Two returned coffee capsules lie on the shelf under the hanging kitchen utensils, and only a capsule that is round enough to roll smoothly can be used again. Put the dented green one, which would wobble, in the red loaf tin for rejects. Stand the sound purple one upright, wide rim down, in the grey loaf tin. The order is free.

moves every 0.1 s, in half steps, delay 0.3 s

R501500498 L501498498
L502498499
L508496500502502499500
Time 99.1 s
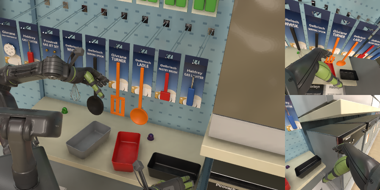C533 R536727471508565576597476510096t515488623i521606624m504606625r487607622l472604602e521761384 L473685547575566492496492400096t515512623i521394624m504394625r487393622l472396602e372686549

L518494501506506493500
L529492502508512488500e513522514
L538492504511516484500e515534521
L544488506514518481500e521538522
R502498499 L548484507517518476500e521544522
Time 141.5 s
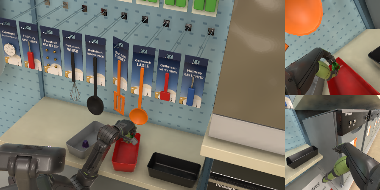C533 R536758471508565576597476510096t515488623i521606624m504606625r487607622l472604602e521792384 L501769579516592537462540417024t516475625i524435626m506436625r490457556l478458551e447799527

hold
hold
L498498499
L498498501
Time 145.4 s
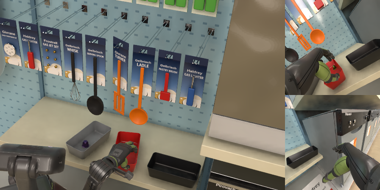C533 R536758471508565576597476510096t515488623i521606624m504606625r487607622l472604602e521792384 L502763536532579552470561426054t515488624i524419626m507419625r490460566l479460559e449808508

hold
hold
hold
L498498499
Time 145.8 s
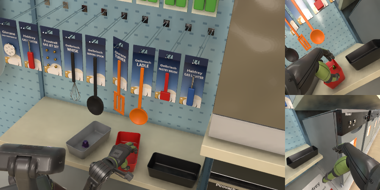C533 R536758471508565576597476510096t515488623i521606624m504606625r487607622l472604602e521792384 L502764536532579552470560426054t515488624i524419626m507419625r490460566l479461560e449808508

hold
hold
hold
hold
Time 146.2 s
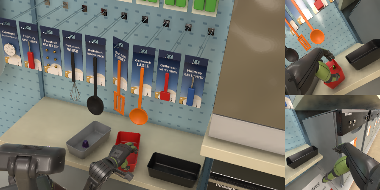C533 R536758471508565576597476510096t515488623i521606624m504606625r487607622l472604602e521792384 L502764536532579552470560426054t515488624i524419626m507419625r490460566l479461560e449808508

done
